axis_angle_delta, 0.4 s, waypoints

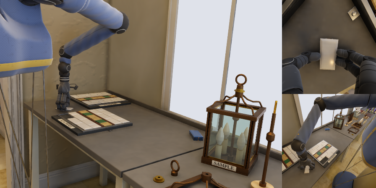R 593 214 8, 0 0 -100, -89 -47 0, 42, tips 0 -35 159, 15 29 160, -15 29 160. Base. Camera -726 -1179 553, 83 52 -22, 54 -84 6

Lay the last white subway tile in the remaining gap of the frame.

position: 0.0 0.1 0.3; gripper: 2.7; thumb: 0.0 0.3 -0.1; index: 0.0 -0.4 -0.1; middle: 0.0 -0.4 -0.1
base: 0.0 0.0 0.0
